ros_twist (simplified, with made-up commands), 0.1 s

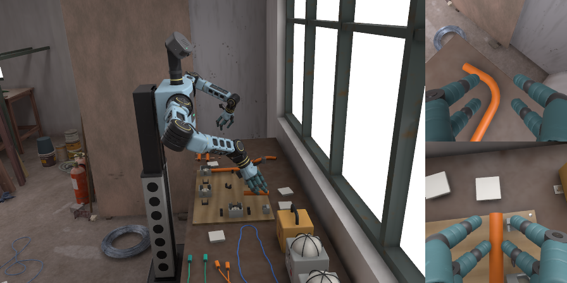R 408 -345 103, 49 -6 -87, -11 -99 0, 35, tips 19 -26 131, 19 26 131, -19 14 129, -19 -14 129. L 275 510 120, -32 38 -87, 76 65 0, 42, tips 19 29 131, 19 -29 131, -19 -28 131, -19 29 131. Base. Camera 233 -1665 832, -1 94 -35, 100 -1 -6

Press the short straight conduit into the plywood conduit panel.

right_twist: {linear: {x: -0.031, y: -0.057, z: -0.063}, angular: {x: -0.03, y: 0.03, z: 0.18}}
right_gripper: {position: 0.035}
right_thumb: {thumb_x: 0.000, thumb_y: 0.000, thumb_z: 0.000}
right_index: {index_x: 0.000, index_y: 0.000, index_z: 0.000}
right_middle: {middle_x: 0.000, middle_y: 0.000, middle_z: 0.000}
right_ring: {ring_x: 0.000, ring_y: 0.000, ring_z: 0.000}
left_twist: {linear: {x: 0.000, y: 0.000, z: 0.000}, angular: {x: 0.00, y: 0.00, z: 0.00}}
left_gripper: {position: 0.042}
left_thumb: {thumb_x: 0.000, thumb_y: 0.000, thumb_z: 0.000}
left_index: {index_x: 0.000, index_y: 0.000, index_z: 0.000}
left_middle: {middle_x: 0.000, middle_y: 0.000, middle_z: 0.000}
left_ring: {ring_x: 0.000, ring_y: 0.000, ring_z: 0.000}
cmd_vel: {linear: {x: 0.000, y: 0.000}, angular: {z: 0.00}}
